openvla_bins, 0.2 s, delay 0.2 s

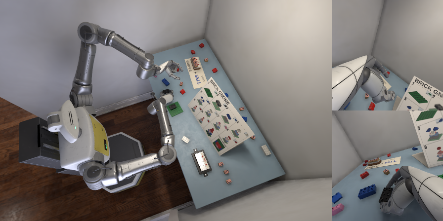R 2 -147 1344, -11 -47 87, 98 -18 3, 27, tips 13 19 134, 16 77 135, 7 47 73, -11 44 65. L 84 -226 1073, 80 45 40, -31 88 -36, 27, tips 14 -21 134, 16 -80 135, 7 -47 80, -11 -43 71. Base. Camera 1959, -5 -41 -91

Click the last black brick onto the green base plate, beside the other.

133 134 107 127 125 122 30 128 129 128 128 128 128 128 128 127 128 128 128 128 128 128 128 128 128 64 128 128 128 128 128 128 128 128 128 128 128 128 128 128 128
